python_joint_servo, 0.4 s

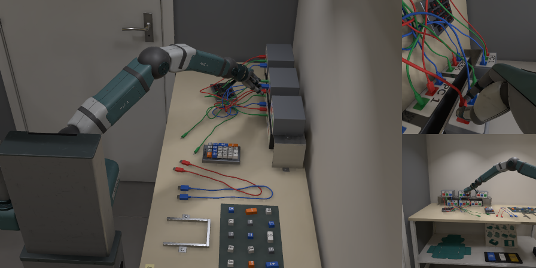R joints 43 57 62 4 -57, 639 -563 147, 1 -69 -72, 100 -1 2, 5, tips 15 32 125, 16 58 126, 7 45 63. Torso joints 665. Base. Camera -1041 -427 1184, 80 5 -60, 6 -100 0
arm.servo_j([0.747, 1.002, 1.090, 0.077, -0.992])
arm.gripper.move(0.005)
arm.move_thumb(0.015, 0.032, 0.125)
arm.move_index(0.016, 0.058, 0.126)
arm.move_middle(0.007, 0.045, 0.063)
torso.move(0.665)
base.move(0.000, 0.000, 0.000)

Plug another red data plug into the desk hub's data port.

arm.servo_j([0.753, 1.015, 1.064, 0.090, -0.992])
arm.gripper.move(0.000)
arm.move_thumb(0.016, 0.044, 0.122)
arm.move_index(0.018, 0.045, 0.122)
